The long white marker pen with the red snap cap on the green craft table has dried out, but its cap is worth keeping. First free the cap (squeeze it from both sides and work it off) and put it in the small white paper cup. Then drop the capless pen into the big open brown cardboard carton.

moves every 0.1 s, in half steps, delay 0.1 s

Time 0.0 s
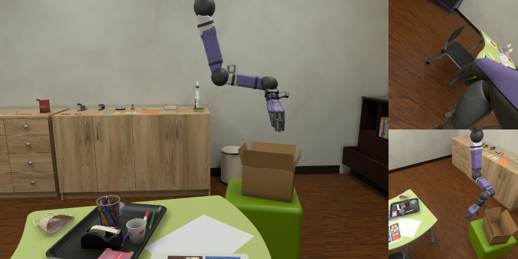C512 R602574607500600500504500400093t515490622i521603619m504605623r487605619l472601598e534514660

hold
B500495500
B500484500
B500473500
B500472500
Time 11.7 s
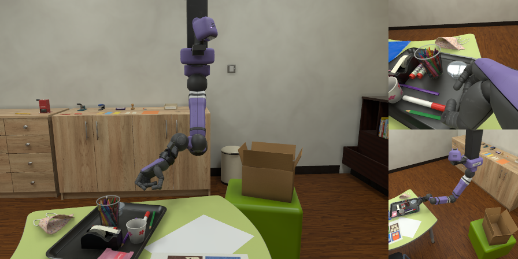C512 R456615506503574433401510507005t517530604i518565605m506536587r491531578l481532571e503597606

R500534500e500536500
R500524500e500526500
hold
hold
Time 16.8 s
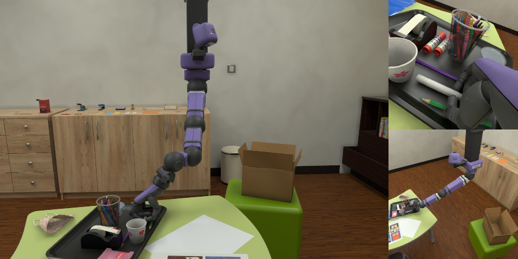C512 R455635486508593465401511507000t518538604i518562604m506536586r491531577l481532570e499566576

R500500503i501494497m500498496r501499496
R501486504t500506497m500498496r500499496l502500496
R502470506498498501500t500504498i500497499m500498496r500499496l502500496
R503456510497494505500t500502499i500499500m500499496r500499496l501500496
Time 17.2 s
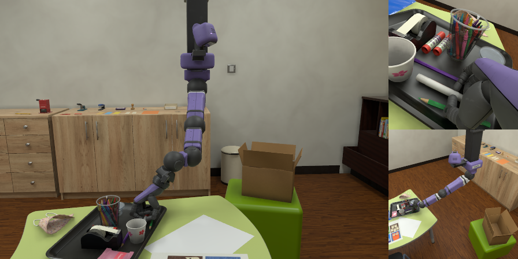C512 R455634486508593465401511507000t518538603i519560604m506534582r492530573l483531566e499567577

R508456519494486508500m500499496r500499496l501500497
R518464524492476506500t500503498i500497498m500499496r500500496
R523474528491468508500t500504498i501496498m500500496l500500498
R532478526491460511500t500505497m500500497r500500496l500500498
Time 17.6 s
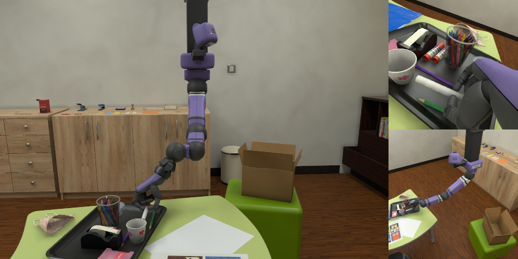C512 R457625489508592462400507496000t518538604i519560604m507532576r492529569l483531561e501579583

R545484525492454512500t501506497i501495497m500500497l500500498
R559490527493450514500i501494497m500500497r500500496l501500498
R567492525494448515500t501507497m500500497
R570494525496446517500i501494497
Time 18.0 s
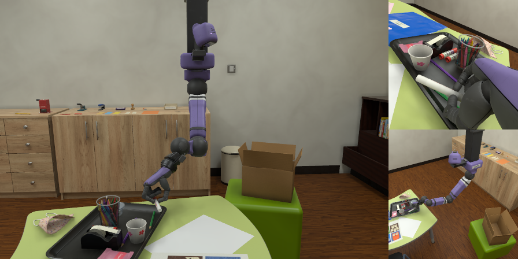C512 R466622495513591460406498465000t518538604i519560604m507532572r492529565l483531558e503596597

R568498529496446514500t501508496
R558502529495452509500m500500499
R543506527497458505500
R534506519497464503500
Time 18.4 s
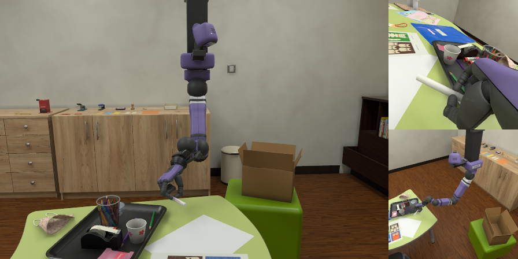C512 R481621501518591463427487433000t518538604i519559604m507533571r493529564l483531557e503608612

R530508517498466501500
R530510517503468500500
R527512517506470501500
R527512514507470502500
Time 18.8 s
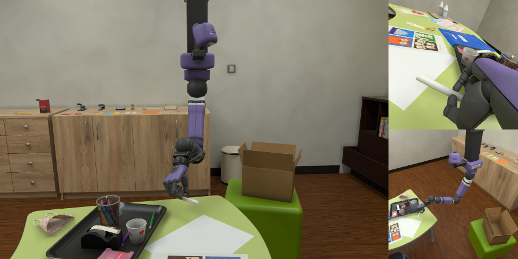C512 R488623505524592469447485417000t518538604i519559604m507533570r493529564l483531557e499613621

R533520517513470503500
R539528522519468505500
R535534520519474505500
R524536514514486501500
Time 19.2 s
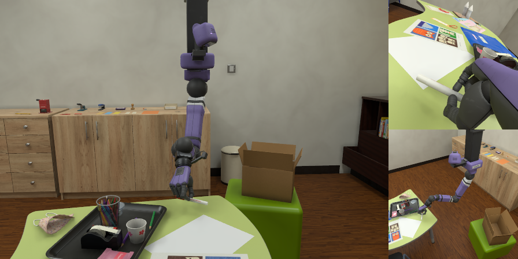C512 R495627510526595483467492406000t518538604i519559604m507533570r493529564l483531557e493612620

R515536508510492499500t500507496r499500498
R509530505507494499500t500504497i500497499
R502518499503496500500t500503498i500498500m500500501r499501499l500500501
Rm500500503r499501500l501500503
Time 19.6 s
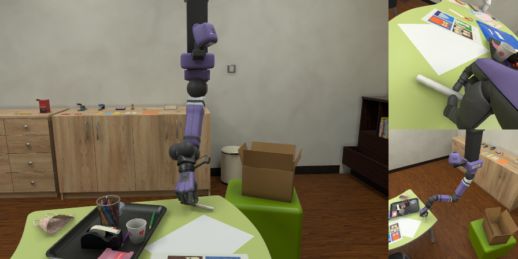C512 R499634513525596493475499403000t518538604i519560604m507533570r492529564l483531557e493611619

Rm500500504r500501501
Rr500500501l501500503
hold
R500500500t500501499i500499499m500501500l500500501
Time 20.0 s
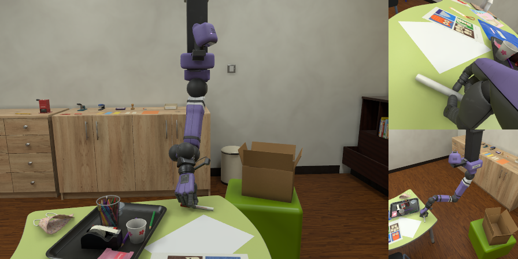C512 R499635513525596493476499403000t518538604i518560605m507532573r492529566l483531558e493611619

R500502500t500499500i500501500m500500499l500500499
R500506500t500498500i500502500
R500508500t500497500i499503500
R501510502
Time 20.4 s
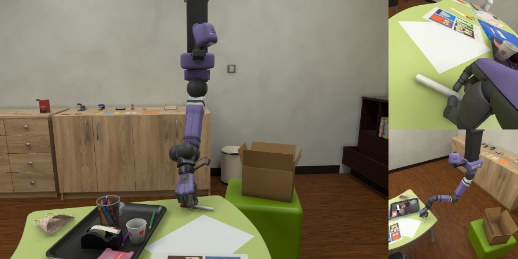C512 R499635513525596493476499403000t517537604i518562605m507533573r492529566l482531558e493612619

R500512500t500498500i500501500l500500501
R500510500t500498500m500502505r500500504l500500504
R501508502503500500500l501500505
Rt500498501m500501503l501500504
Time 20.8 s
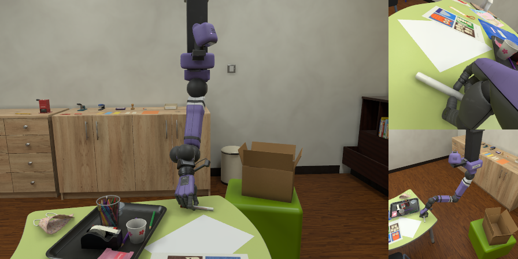C512 R499637512525596493476499403000t518534603i518562604m507533574r492529567l482531559e493612620

Rt500498502m500500502r499501502
Rt500500502i500500501m499502510r499502508l499502508
Rt499504501i500496500
R503504503t500504501
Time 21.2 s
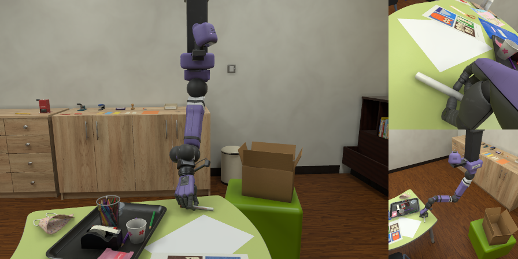C512 R498637512525597493476500403000t518534603i519562604m507534580r492530573l482531565e493612620

Ri501496500
Rt500501499i500498499m500501501r500500499
R500506503t501504498i501495497m500499497r500499496l501499498
Rt501507496i501493495m500498496l502499496
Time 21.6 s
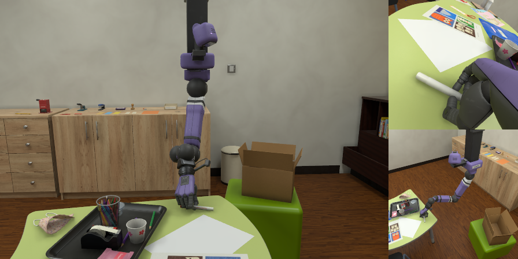C512 R499636512525597494476500403000t517536604i519560605m506535586r491531578l481532570e493612619

Rm500498496r500499496
Rt501508497i502492496m500498496r500499496l502500496
Rm500499496r500499496l502500496
R500492500m500499496r500499496l501500496
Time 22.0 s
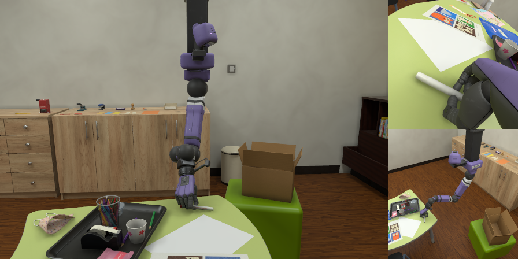C512 R499637513525597494476500403000t518537603i519559603m506533581r492530574l483531565e493612620

R500478500500500503500m501499496r500499496l501499496
R504468499494500508500t501505498i500494497m501499496r500499496l500499496
R510470499487498513500t500503498i499496498m500499496r500499496
R515476506484496516500i500496498m500500497r500500496l500501498
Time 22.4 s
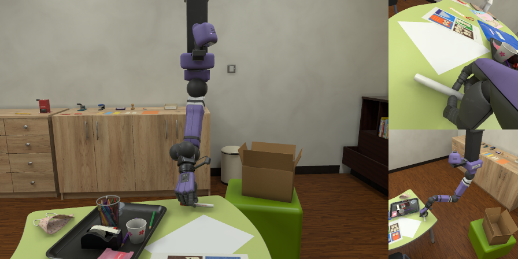C512 R498633512523597492476498403000t518537604i520559604m507532576r492529569l483530560e494612619

R512478505483498517500t501504497i501495497m500500497
R510480502486498517500t501505497i501494496r500500497
R513484503494498518500t501506497i501493496m500501498r500500497
R514484501500496518500t501507497m500501498l501500500
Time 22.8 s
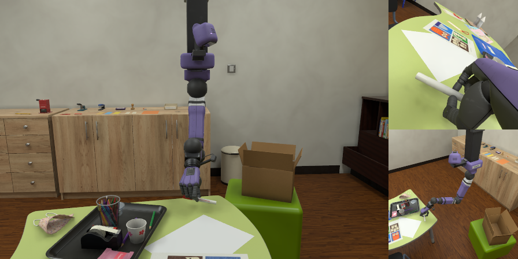C512 R501628513512598482479485403000t518536603i519559604m507532572r492528566l483531557e501615626

R517486502501496520500i502492496
R517488502502496522500r500501498
R521490503505494522500
R534488503507480528500t501508496
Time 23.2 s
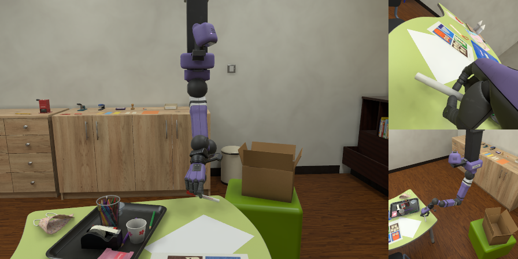C512 R504625513499598482484482403000t518536603i520559604m507533570r492529565l483531557e508613622

R549488506510466534500
R567490509505462537500
R579492510501464538500t501507497i500494496
R587494513497470537500t501504498i500496498
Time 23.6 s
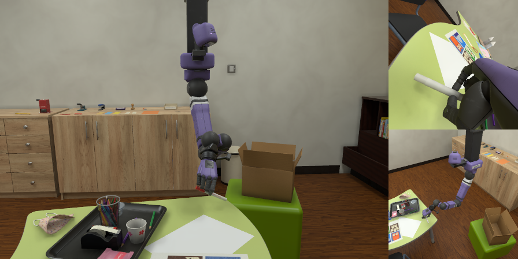C512 R513622515480597484508485401000t518537603i520559604m507533570r492529565l483531557e516609616

R590494514493474535500t501503498i500497498m500500501l500500501
R591500515491478536500m500500502r499500499l500500502
R583510519491478536500m500500503r499500500l500500503
R569528520497478537500t500503499
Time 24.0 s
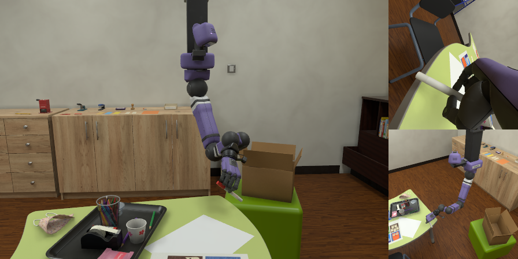C512 R531621517459588474531487406000t518536603i519560604m507533571r492529565l483531557e526609620

R549544519501480536500
R532552513503486531500
R519552507503494526500
R504548502501504517500
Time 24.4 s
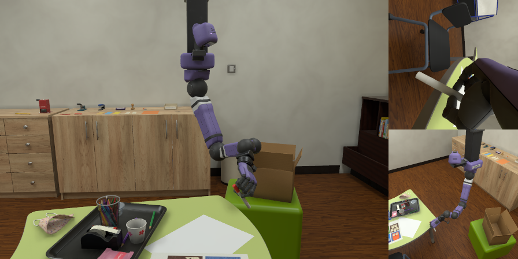C512 R542629520442575467546496411000t518536604i519560604m507533573r492529566l483531558e531610625

R495538497499512508500
R488530495500514503500
R488524495497512500500
hold
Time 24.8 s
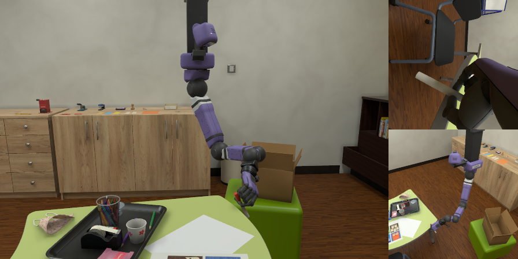C512 R541637521434570471541501409000t518536604i519560604m507533573r492529566l483531558e532610625

hold
R500500500
hold
R497500500
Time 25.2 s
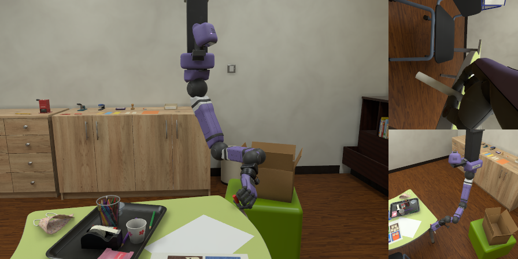C512 R541639520434569472538499408000t518536604i519560604m507533573r492529566l483531558e532610625

R490502498503500500500
R485504494
R484506493
R488506495
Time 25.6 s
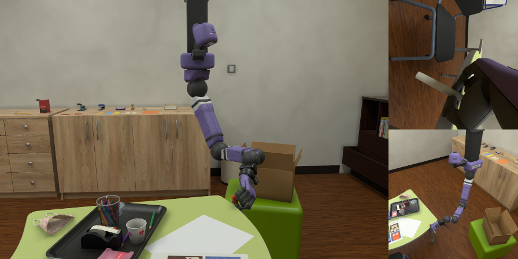C512 R539639520434570473538500408000t518536604i519560604m507533573r492529566l483531558e532610625

hold
R494502499t500504498
Rt500505498i500495498m500500499r500500498l501500500
Rt501506497i501494497m500500498r500500497
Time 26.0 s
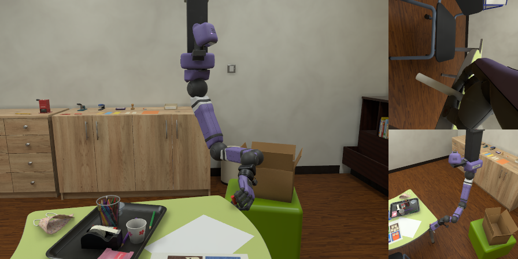C512 R538640519434570473538500408000t518536603i519560604m507533573r492529566l483531558e531610625

Rt501509496i502492496m500500499r500500498
Rt501515491i503486491l501500501
R494504499t502518489i504483488
R497506500m500500499r500500498l501500500
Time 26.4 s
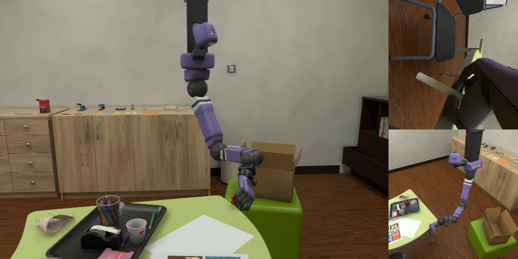C512 R538640519434570473538500408000t518537603i519559604m507533572r492529565l483531557e531610625

R497508500t502518489
R498508501
R497510503m500500499
R496510501
